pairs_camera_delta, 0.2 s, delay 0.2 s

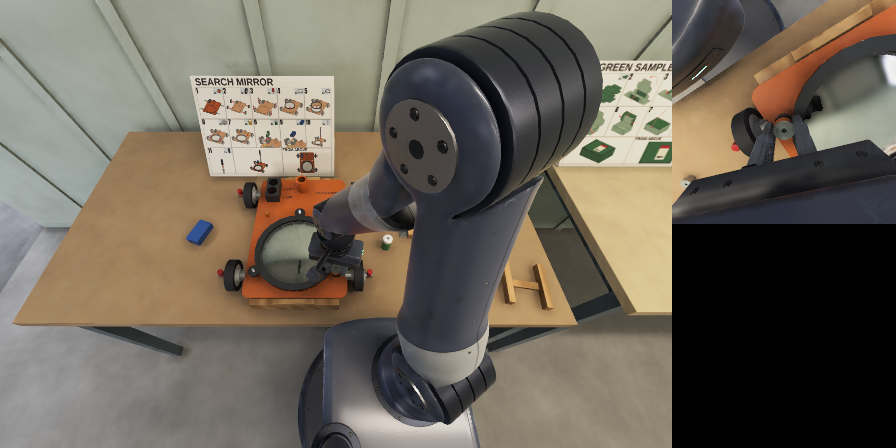R 0 110 685, 0 55 84, -98 -18 12, 27. Base. Head 0 57. Camera 716, 0 -54 -84

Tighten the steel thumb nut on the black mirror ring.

position x=+1 y=+0 z=+0 rotation rx=+0.1 ry=+28.6 rz=+42.9 grip=-27 | base forward=+0 left=+0 turn_left=+0.0
